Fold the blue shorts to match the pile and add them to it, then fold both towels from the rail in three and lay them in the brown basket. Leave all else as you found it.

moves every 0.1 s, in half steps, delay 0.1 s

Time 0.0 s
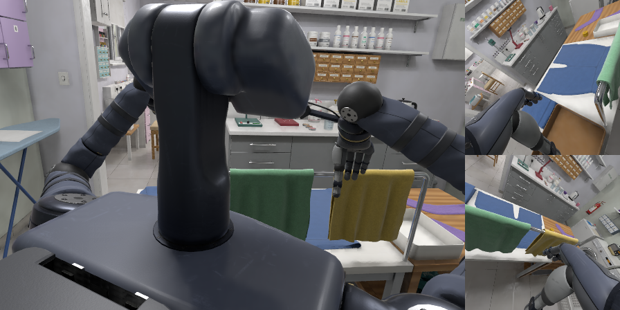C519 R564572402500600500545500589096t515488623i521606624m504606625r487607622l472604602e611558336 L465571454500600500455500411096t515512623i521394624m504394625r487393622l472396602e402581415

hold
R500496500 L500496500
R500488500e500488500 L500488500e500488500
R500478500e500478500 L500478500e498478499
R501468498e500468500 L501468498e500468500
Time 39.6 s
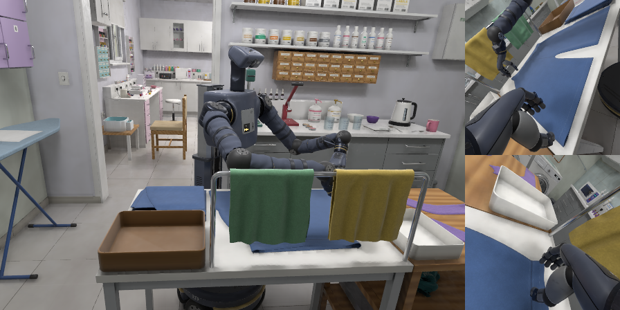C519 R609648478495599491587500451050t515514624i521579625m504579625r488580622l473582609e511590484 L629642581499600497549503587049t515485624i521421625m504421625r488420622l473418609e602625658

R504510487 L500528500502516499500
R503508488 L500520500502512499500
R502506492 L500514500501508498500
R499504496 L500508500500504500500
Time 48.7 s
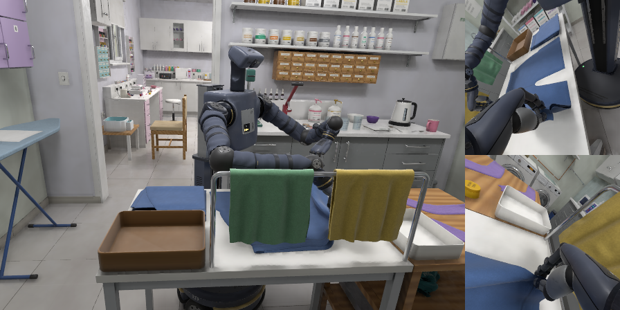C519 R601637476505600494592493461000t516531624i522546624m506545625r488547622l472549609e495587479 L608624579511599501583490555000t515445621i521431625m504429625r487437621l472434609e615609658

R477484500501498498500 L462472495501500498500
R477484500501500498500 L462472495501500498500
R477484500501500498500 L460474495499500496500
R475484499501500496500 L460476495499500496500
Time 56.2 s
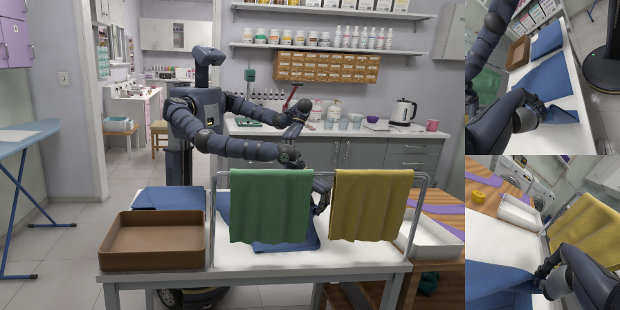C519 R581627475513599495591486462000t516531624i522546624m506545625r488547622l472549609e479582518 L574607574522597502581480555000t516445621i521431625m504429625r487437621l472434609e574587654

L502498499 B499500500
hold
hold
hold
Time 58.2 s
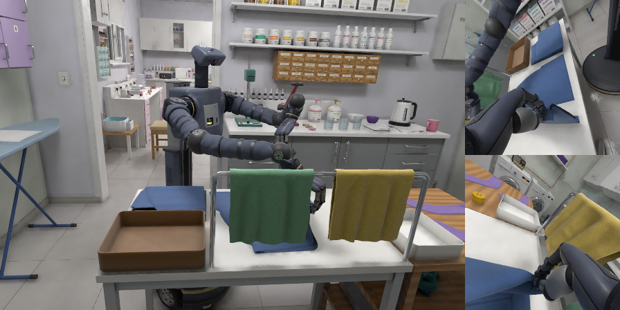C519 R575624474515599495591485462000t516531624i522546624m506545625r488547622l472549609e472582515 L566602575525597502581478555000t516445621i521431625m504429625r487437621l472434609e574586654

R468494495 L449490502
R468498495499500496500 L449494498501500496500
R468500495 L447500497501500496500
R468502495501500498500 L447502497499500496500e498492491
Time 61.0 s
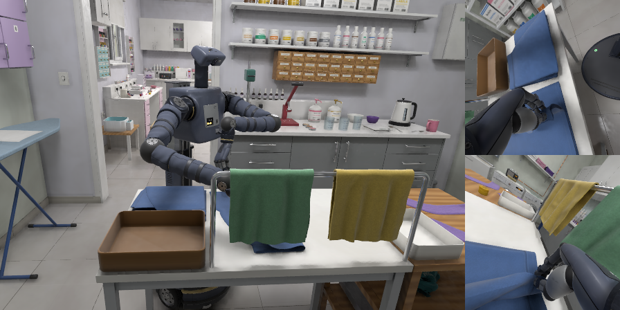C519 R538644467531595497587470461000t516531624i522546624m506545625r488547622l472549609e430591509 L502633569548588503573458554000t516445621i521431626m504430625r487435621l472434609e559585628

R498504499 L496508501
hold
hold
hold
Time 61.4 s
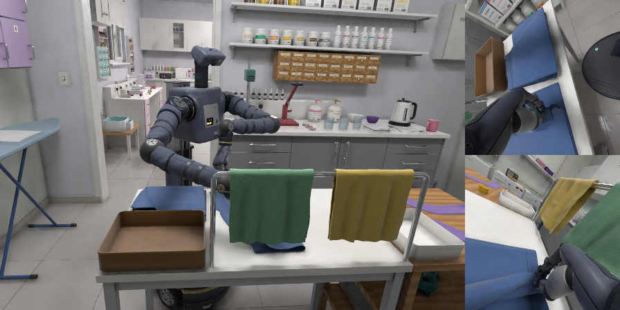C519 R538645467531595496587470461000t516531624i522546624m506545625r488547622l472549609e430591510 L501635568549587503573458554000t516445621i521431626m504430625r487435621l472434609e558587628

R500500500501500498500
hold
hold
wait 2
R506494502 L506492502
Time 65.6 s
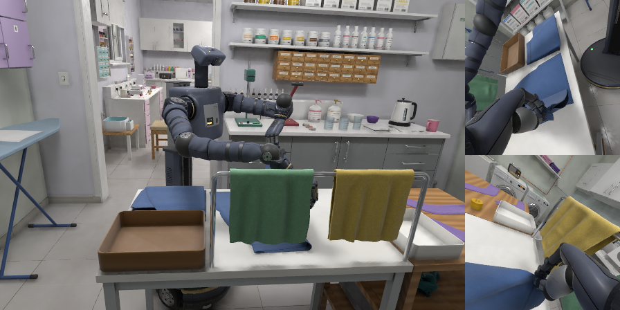C519 R570622473523597495589477461000t516531624i522546624m506545625r488547622l472549609e462584511 L558604575535594502578470555000t516445621i521431626m504430625r487435621l472434609e577574658

R504498501499500502500 L508490500
R504498501 L512488501
R504498501 L514488502
R506498502502500501500 L516488503
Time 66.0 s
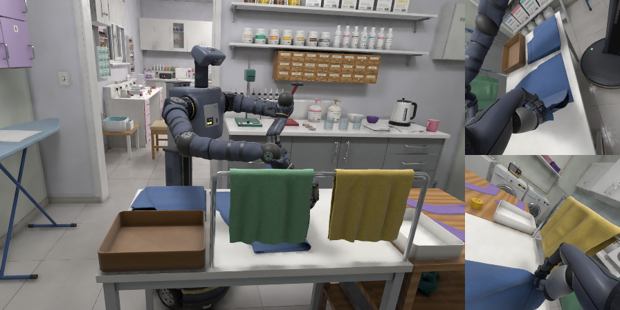C519 R571622473522597495590478461000t516531624i522546624m506545625r488547622l472549609e463584512 L560602575535594502578470555000t516445621i521431626m504430625r487435621l472434609e577573658

R506496502 L516486503
R506496502 L516486501498500499500
R504498501 L515486500
R504498501 L512488501
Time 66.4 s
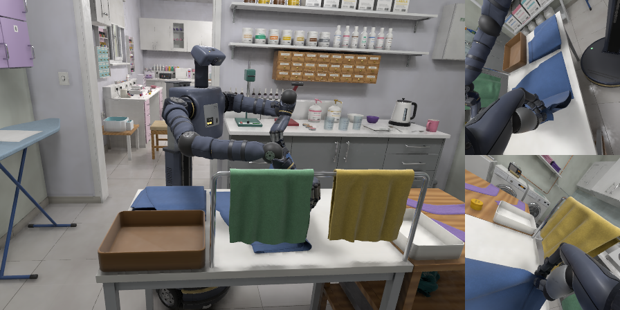C519 R572622473522597496590478461000t516531624i522546624m506545625r488547622l472549609e465584512 L563599576535594501578470555000t516445621i521431626m504430625r487435621l472434609e578572659

R504498501 L510490501
R502498501499500502500 L506494502
hold
hold
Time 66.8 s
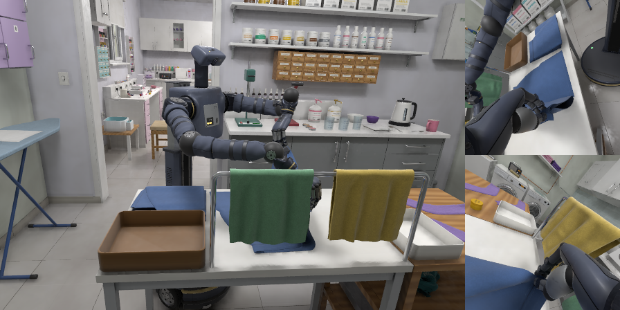C519 R573622473521598496590479461000t516531624i522546624m506545625r488547622l472549609e466584512 L565598576535594501578470555000t516445621i521431626m504430625r487435621l472434609e578571659

hold
hold
hold
hold
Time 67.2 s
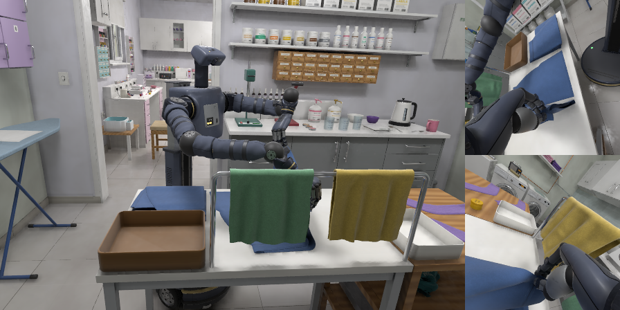C519 R573622473521598496590479461000t516531624i522546624m506545625r488547622l472549609e466583512 L565598576535594501578470555000t516445621i521431626m504430625r487435621l472434609e578571659

hold
hold
hold
hold
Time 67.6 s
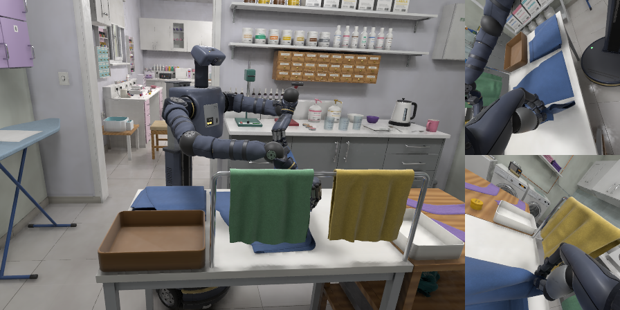C519 R573622473521598496590479461000t516531624i522546624m506545625r488547622l472549609e466583512 L565598576535594501578470555000t516445621i521431626m504430625r487435621l472434609e578571659

hold
hold
hold
hold
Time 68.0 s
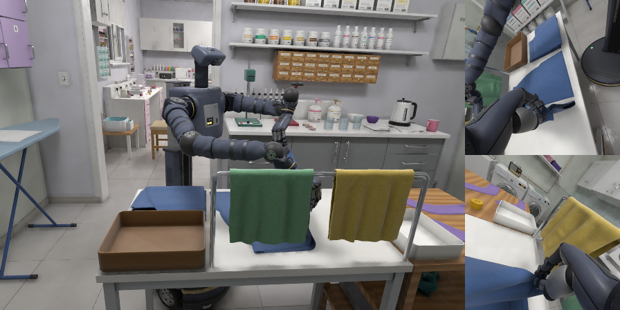C519 R573622473521598496590479461000t516531624i522546624m506545625r488547622l472549609e466583512 L565598576535594501578470555000t516445621i521431626m504430625r487435621l472434609e578571659

hold
hold
hold
hold
R496500501 L492498500
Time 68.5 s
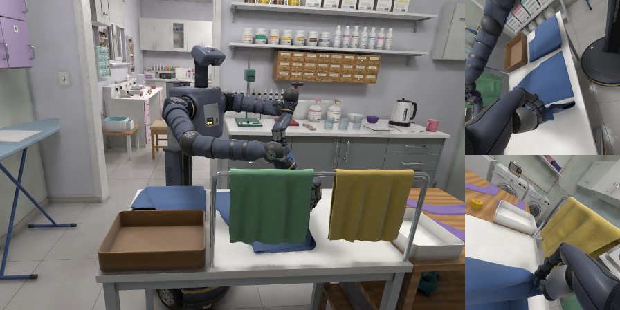C519 R573622473521598496590479461000t516531624i522546624m506545625r488547622l472549609e466583512 L565598576535594501578470555000t516445621i521431626m504430625r487435621l472434609e578571659

R492500500501500498500 L486500498
R488500499 L478500498
R484502499 L470500497
R480504498 L463502498501500498500e498490491
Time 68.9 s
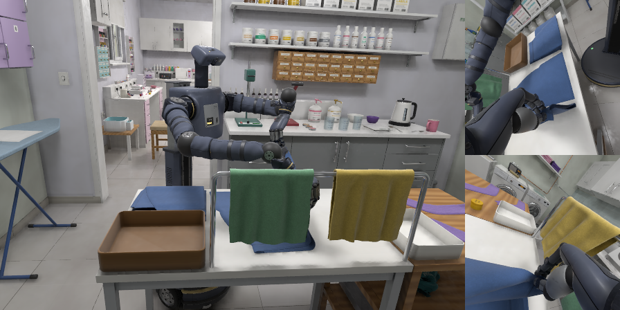C519 R571622473522597496590478461000t516531624i522546624m506545625r488547622l472549609e464584512 L561598575535594501578470555000t516445621i521431626m504430625r487435621l472434609e578571658

R478504498499500498500e472500490 L457504496e495492490
R476504497 L455502497501500498500
R473504499501500498500 L453504497501500498500
R473510499501500498500 L453510497501500498500
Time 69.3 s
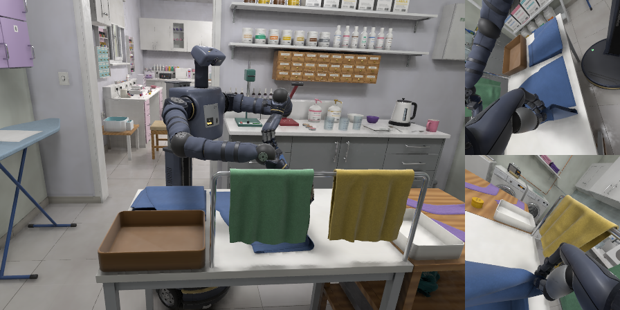C519 R566623473523597495589477461000t516531624i522546624m506545625r488547622l472549609e458584510 L552598575536593502578469555000t516445621i521431626m504430625r487435621l472434609e577570656

R476512497501500498500 L456514495501500498500
R476514497501500498500 L457520496501500498500
R476514497 L457524496501500498500
R476516497501500498500 L459526497501500498500
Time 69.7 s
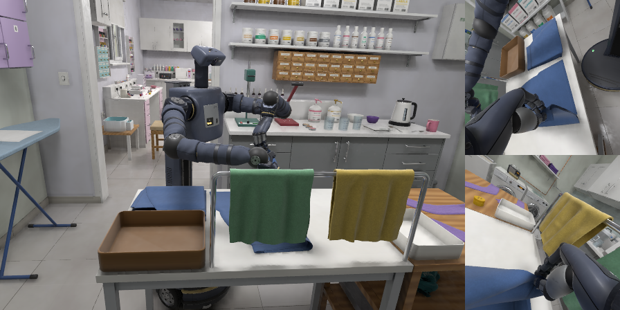C519 R561626472525597495589476461000t516531624i522546624m506545625r488547622l472549609e452586509 L543602574538592502577467555000t516445621i521431626m504430625r487435621l472434609e576571652

R478516498 L459528497501500498500
R476518495501500498500 L461530497501500496500
R478516496 L463530498499500496500
R478516496501500498500 L464532496
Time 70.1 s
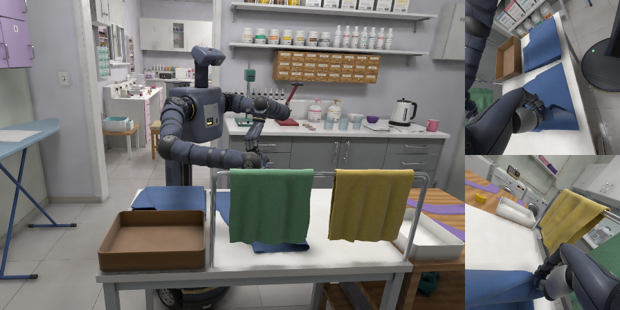C519 R556630471526596496588474461000t516531624i522546624m506545625r488547622l472549609e447587509 L534609573540591503576465555000t516445621i521431626m504430625r487435621l472434609e574574648

R480516498501500496500 L466534496501502496500
R480518496 L466536496
R479518494501500498500 L466536496499500496500
R482518497 L468536497499500496500
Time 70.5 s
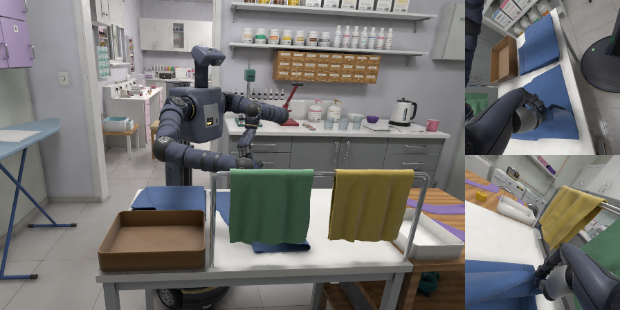C519 R551634470528596496588473461000t516531624i522546624m506545625r488547622l472549609e442589509 L527616572543590503575463554000t516445621i521431626m504430625r487435621l472434609e571577644

R482520497499500498500 L470536496
R483518495499500496500 L470536496501500496500
R483520495 L470538496
R483520495501500498500 L470538496499500496500
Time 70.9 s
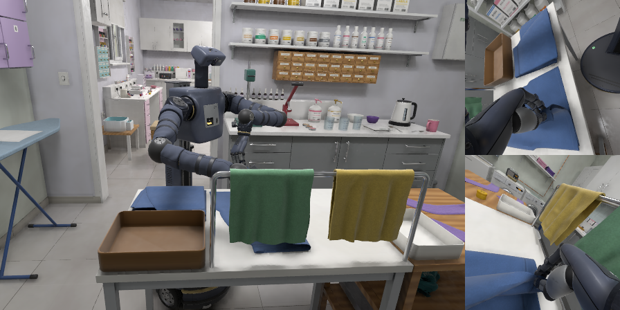C519 R547638469530595496587471461000t516531624i522546624m506545625r488547622l472549609e438590509 L520624571546589503574460554000t516445621i521431626m504430625r487435621l472434609e568581640

R483522495501500498500 L472538496
R485520496 L472540496501500498500
R485522496501500498500 L474540495501500498500
R487522496 L474540495499500498500
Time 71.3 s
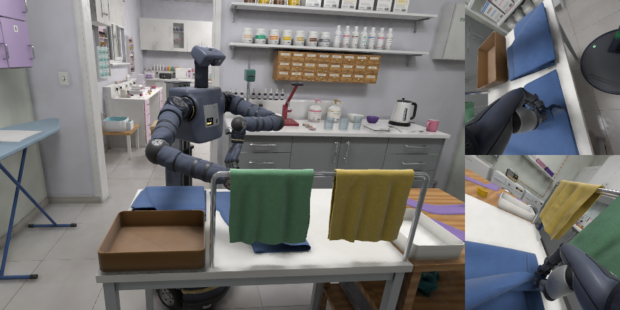C519 R544642468531595496587470461000t516531624i522546624m506545625r488547622l472549609e435591509 L514633570548588504573458554000t516445621i521431626m504430625r487435621l472434609e565585636

R487522496 L474540495
R488522497 L476538495
R489522495 L480538496
R490520497 L482534497
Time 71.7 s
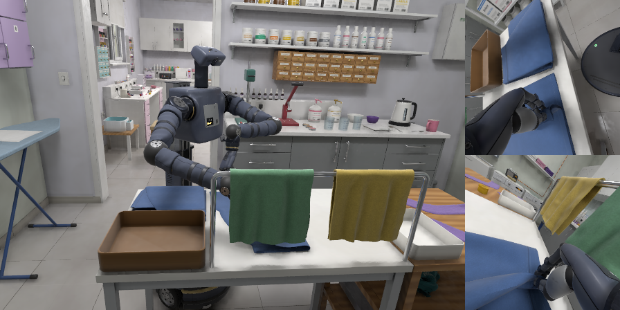C519 R541647467532595497587469461000t516531624i522546624m506545625r488547622l472549609e434593510 L509642568548587503573458554000t516445621i521431626m504430625r487435621l472434609e561590633

R492514498 L486528498
R494510498 L490520497e487526501
R496508499 L494514498e487530502
L496506501e493518502
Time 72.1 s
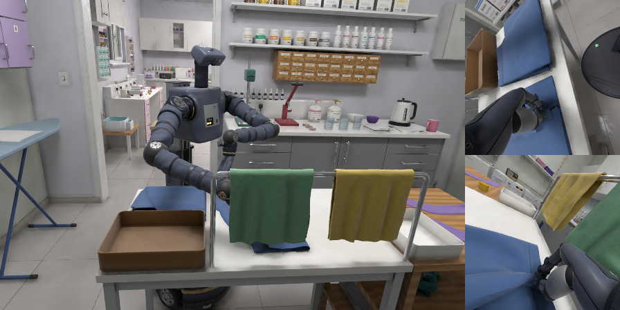C519 R539651467532595497587469461000t516532624i522546624m506545625r488547622l472549609e433594510 L506648568548587503573458554000t516445621i521431626m504430625r487435621l472434609e558595632

hold
hold
hold
R496500499 L498500499
R492500500 L494502498
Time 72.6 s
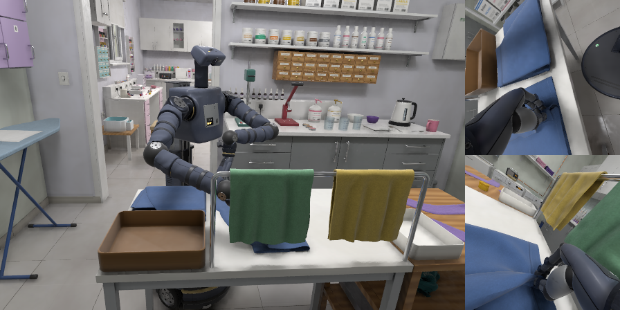C519 R539651467532595497587469461000t516532624i522546624m506545625r488547622l472549609e433595511 L505648568548588503573458554000t516445621i521431626m504430625r487435621l472434609e557597633

R488500499 L492504500
R487500496 L489502501501500498500
R485500496 L490502499
R486500498 L490502499
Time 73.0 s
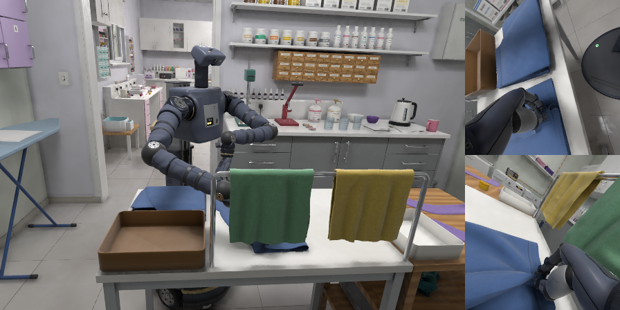C519 R537651466532595497587469461000t516532624i522546624m506545625r488547622l472549609e431594511 L503649567549587503572457554000t516445621i521431626m504430625r487435621l472434609e556597632

R486500498 L490502499
R486502498 L489502501
R486502498 L489504501
R490500499 L492502500
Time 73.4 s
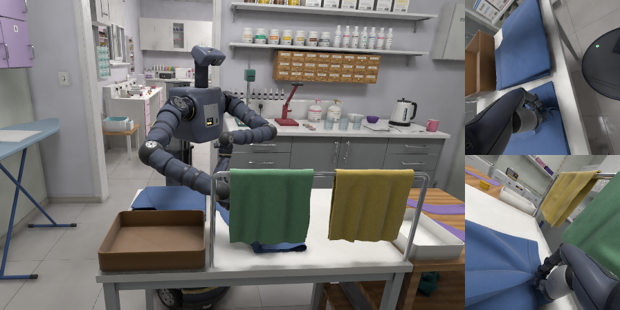C519 R534652466532595497587469461000t516532624i522546624m506545625r488547622l472549609e429594511 L501649567549587503572457554000t516445621i521431626m504430625r487435621l472434609e555598630

R494498498
hold
hold
hold
L496498501
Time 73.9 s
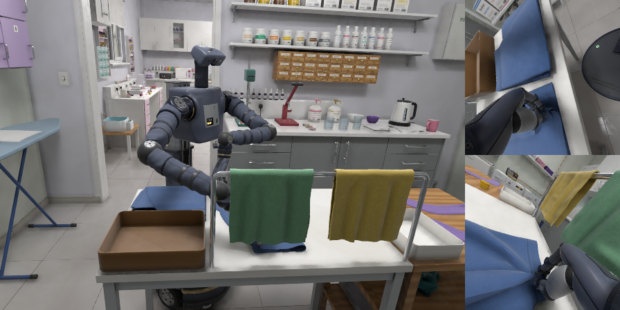C519 R532651466532595497587469461000t516532624i522546624m506545625r488547622l472549609e427593511 L501649567549587503572457554000t516445621i521431626m504430625r487435621l472434609e554598630

R500500500498498499500 L489496501
L485494502
L485494502
L485494502
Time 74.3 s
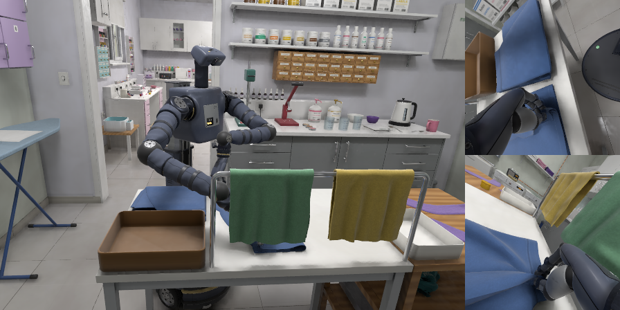C519 R533652466532595496587469462000t516532624i522546624m506545625r488547622l472549609e427594511 L499649567549587503572457554000t516445621i521431626m504430625r487435621l472434609e553598629

R502500501 L485494502
L485494502
L487494501
hold
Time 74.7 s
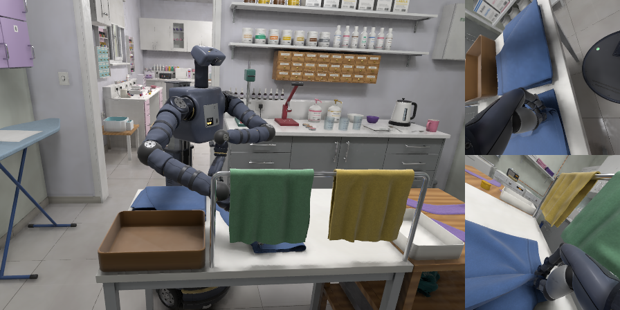C519 R533652466532595496587469462000t516532624i522546624m506545625r488547622l472549609e428594511 L496648567549587503572457554000t516445621i521431626m504430625r487435621l472434609e552598627

hold
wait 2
Rt502523492i498491496m498498498r499505501l499504501 Lt502487493i499513496m501505498r500497501l500497501
R500498500t499500500i500515503m498518502r498522503l496521503 Lt500514503i500499500m500494500r500488501l500488502
Rt499475502i502542503m498542502r499540501l499536501 Lt500540504i500485500m500485500r500481501l500480500
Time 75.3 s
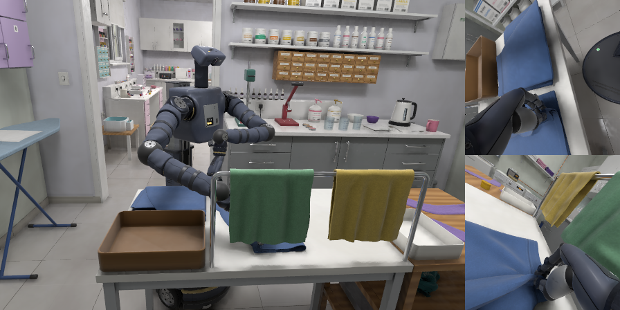C519 R533652466532595496587469462000t516532624i522546624m506546625r487548622l472550609e428594511 L495647567549587503572457554000t515445621i521431626m504430625r487435622l472433609e551598627

Rt499466501i501542501m499544500r500536499l501534499 Lt500546503i500480500m500481500r500478499l501482499
Rt500467499i499530498r502522498l503524496 Lt500536501i500482500r500485499l501489498
Rt500484498i498515497m500514497r502511498l502512496 Lt499521498m500493500
Rt500495499r501507499l502508497 Lt500509499l500497499
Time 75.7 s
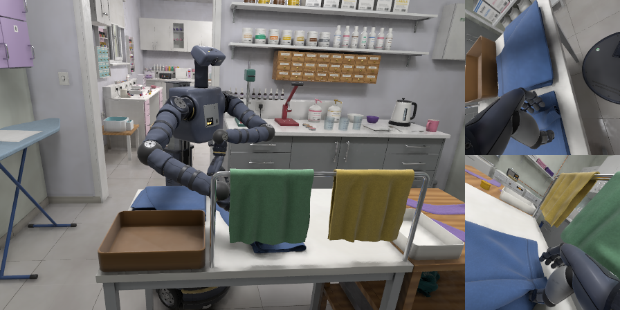C519 R533651465532595496587469462070t515504625i523588627m504590626r487588623l471588610e428594511 L495647567549587503572457554059t515487625i521413626m504413625r487412622l472411609e551598627

Rl501505498
Ri500501500r500503499
hold
Rt500501500
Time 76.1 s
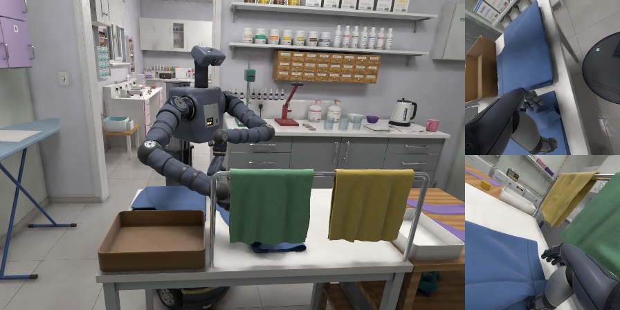C519 R533651466532595496587469462081t515499624i521594625m504595625r488594622l472595607e428594511 L495647567549587503572457554070t515496624i521411626m504410625r487410622l472409609e551598627

hold
R499498502
hold
R500498500
R500498500
R500498500
R500498500
hold
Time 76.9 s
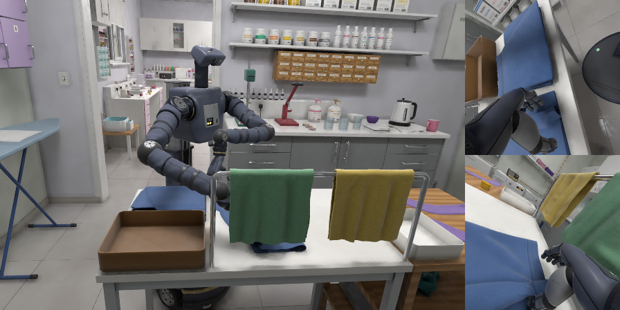C519 R533651466532595496587469462080t515499624i521594625m504595625r488595621l472596607e427593511 L495647567549587503572457554070t515496624i521411626m504410625r487410621l472409608e551598627

R500498500
L498496501
R500498500 L496492501
L492488500
R500498500 L490484499
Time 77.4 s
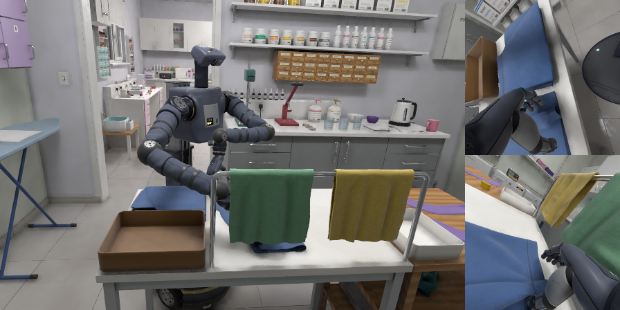C519 R533651466532595496587469462080t515499624i521594625m504595625r488595621l472596607e427593511 L494646568549587503572457554070t515496624i521411626m504410625r487410622l472409608e551597626

R499498502 L490482499
R499498502 L492482500
R500498500 L492484500
L492488500
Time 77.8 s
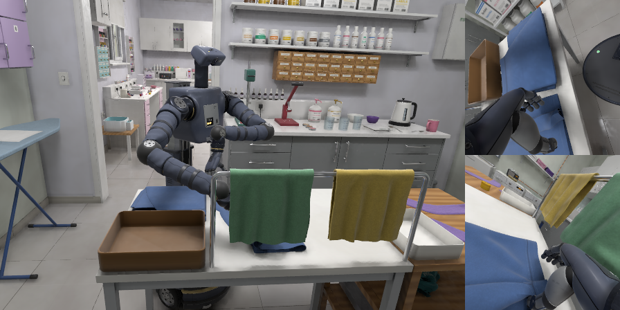C519 R533651466532595496587469462080t515499624i521594625m504595625r488595621l472596607e427593511 L492642567549587503572457554070t515496624i521411626m504410625r487410621l472409608e550596625

L494492500
L498496499
hold
hold
R500498500e501492498 L502498501
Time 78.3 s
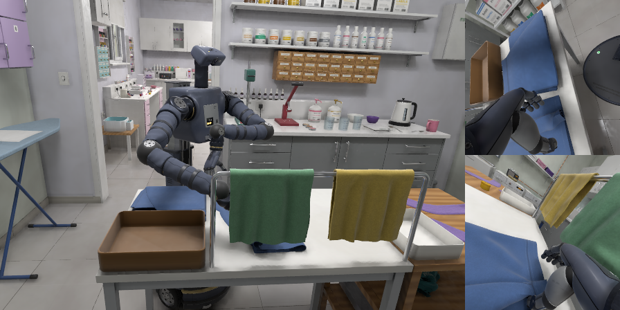C519 R533650466532595496587469462080t515499624i521594625m504595625r488595621l472596607e427593511 L491641567549587503572457554070t515496624i521411626m504410625r487410621l472409608e549595624

R499492502 L508492502499500502500
R499486502499500502500 L513486504499500504500
R501480504500500506500 L521478508500500506500
R501472504500500508500 L529468508500502508500
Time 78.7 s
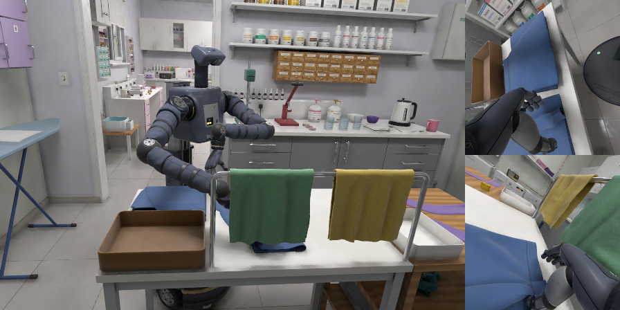C519 R533649466532595496587469462080t515499624i521594625m504595625r488595621l472596607e427591510 L493639567548588503573459555070t515496624i521411626m504410625r487410621l472409608e551594625

R500468508499500510500 L539462509499500510500e542466527
R501466513499500510500 L543460510499500512500e553444532
R501470517499500510500 L547460511499500512500e549458539
R501476517499500510500 L549464512499500512500
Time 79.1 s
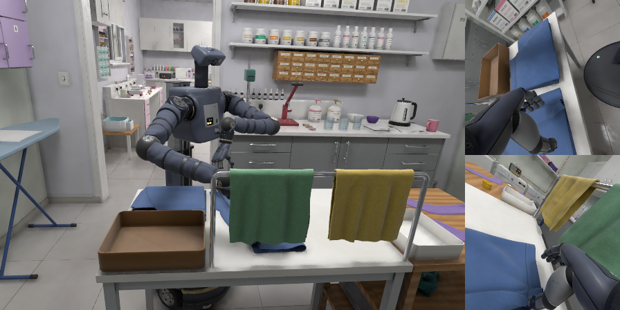C519 R533642467525597496589475462080t515499624i521594625m504595625r488595621l472596607e427588509 L500632569541591502576465554070t515496624i521411626m504410625r487410621l472409608e560588631

R501484519501498513500 L551470513500500515500
R500492523502492515500 L552476513500498515500
R500498529503486518500 L555480512499498512500
R499500533505484518500 L557480512499498512500
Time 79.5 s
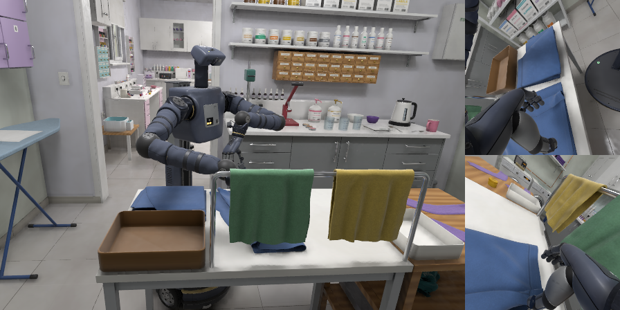C519 R532639472516599496592484464080t515499624i521594625m504595625r488595621l472596607e428586508 L511625572531595501579473555070t515496624i521411626m504410625r487410621l472409608e567586641

R497500539505484518500 L559482513501496513500
R497500547503482518500 L559484513501496513500
R496500551503482520500 L561486513499498512500
R495500553505484520500 L563486514499498512500
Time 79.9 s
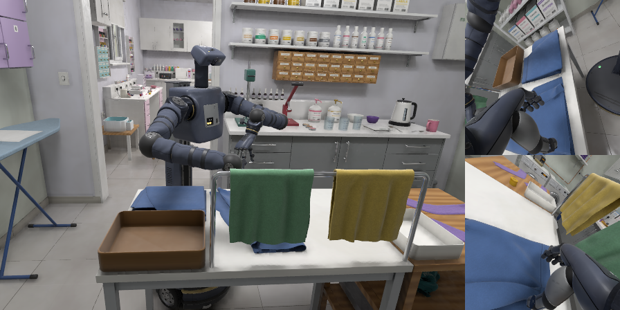C519 R531639480502600501597498476080t515499624i521594625m504595625r488595621l472596607e430585508 L523621574522598501580481557070t515496624i521411626m504410625r487410621l472409608e573586651

R497500555505484518500 L563488514499498512500
R496502557505482518500 L561488511501498513500
R493502558505482518500 L561488511501496513500
R493502558505484520500 L561490511499496512500
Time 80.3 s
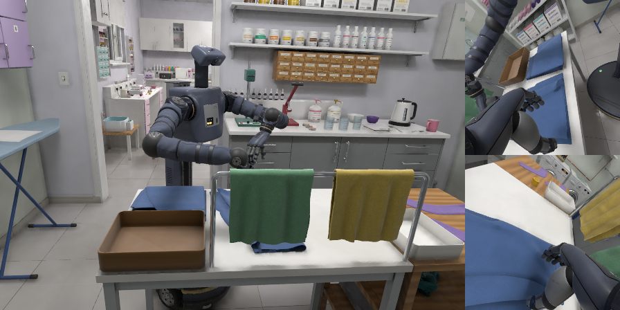C519 R530639493488599503599513489080t515499624i521594625m504595625r488595621l472596607e434584507 L536618577512599500581490558070t515496624i521411626m504410625r487410621l472409608e576587661

R493502554503484520500e521492498 L561490511499498512500
R493502552503484518500 L560490509501498511500
R492506550504488514500 L558490507500496508500
R489512547504490509500 L555490505498496506500
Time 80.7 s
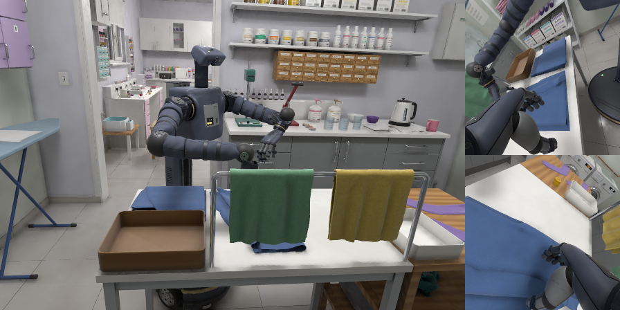C519 R528640505473596503596527501080t515499624i521594625m504595625r488595621l472596607e438583507 L550616580503600500580498560070t515496624i521411626m504410625r487410621l472409608e577588666

R483522545 L553490505499496502500
R480532542 L551490504502494501500
R479536536 L544490505
R481534530 L536494504500496500500e505486506
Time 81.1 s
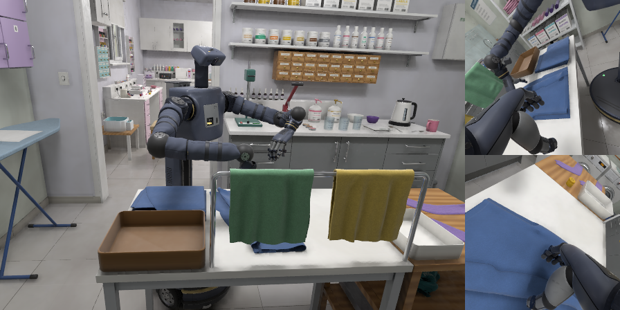C519 R524644515469595503595530506080t515499624i521594625m504595625r488595621l472596607e437585508 L561614581500600500578500563070t515496624i521411626m504410625r487410621l472409608e578587668

R488528521 L529496502
R491518516 L520496502
R493510508
L502500501
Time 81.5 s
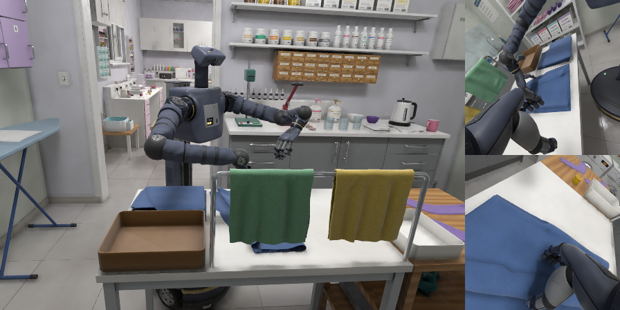C519 R521650519469595503595530506080t515499624i521594625m504595625r488595621l472596607e434587508 L568613581500600500577500564070t515496624i521411626m504410625r487410621l472409608e578585669

R500500500
hold
L500500500500498500500
R496500501
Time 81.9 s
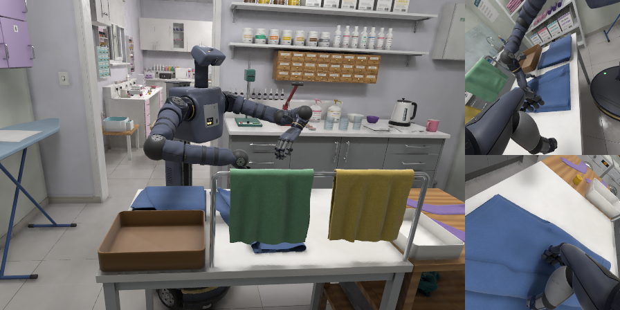C519 R521651520469595503595530506080t515499624i521594625m504595625r488595621l472596607e434587508 L568613581500600500577500564070t515496624i521411626m504410625r487410621l472409608e578585669

R490500499
R484502499499500502500
R479502500
R473502499
